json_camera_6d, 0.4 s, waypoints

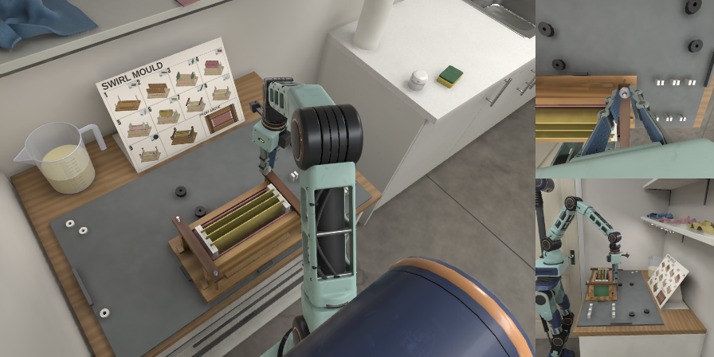R 0 -39 1123, -9 56 82, 62 -62 49, 21. Base. Camera 1052, 8 -57 -82
{"arm": {"position": [0.000, -0.039, 1.123], "rotation": [-0.782, -0.549, 0.294, 0.617, -0.617, 0.488], "gripper": 0.021}, "base": [0.000, 0.000, 0.000]}

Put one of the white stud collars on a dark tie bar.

{"arm": {"position": [0.000, -0.036, 1.127], "rotation": [-0.782, -0.550, 0.293, 0.617, -0.616, 0.490], "gripper": 0.000}, "base": [0.000, 0.000, 0.000]}
